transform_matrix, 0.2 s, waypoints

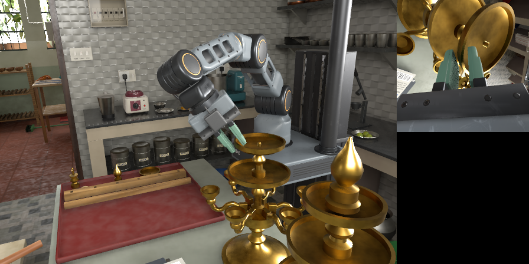R 429 390 302, -55 21 -81, -75 28 59, 18. Base. Camera 727 946 528, -34 -89 -31, -93 37 -3
matrix: -0.351 -0.755 -0.554 0.429 -0.936 0.284 0.206 0.390 0.002 0.591 -0.807 0.302; gripper: 0.018
base: 0.000 0.000 0.000

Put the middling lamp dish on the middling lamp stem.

matrix: -0.351 -0.754 -0.555 0.429 -0.937 0.284 0.206 0.390 0.002 0.592 -0.806 0.302; gripper: 0.023
